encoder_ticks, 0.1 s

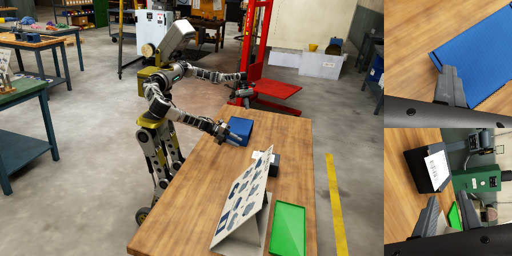R joints 96 57 -125 109 -9 -49 24, 589 -272 139, 95 1 -31, 31 0 95, 30. L joints 64 41 -51 94 71 -80 -2, 555 163 160, 36 -35 -86, -69 -72 -1, 0. Torso joints 446. Base. Camera 769 -1560 887, -29 84 -47, 94 35 4
3139,2696,626,3292,1950,1486,2317,30,2771,2513,1463,3114,2853,1133,2031,0,446,0,0,2048

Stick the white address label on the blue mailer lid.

3077,2656,648,3236,1881,1473,2373,30,2771,2512,1463,3114,2853,1133,2030,0,446,0,0,2048
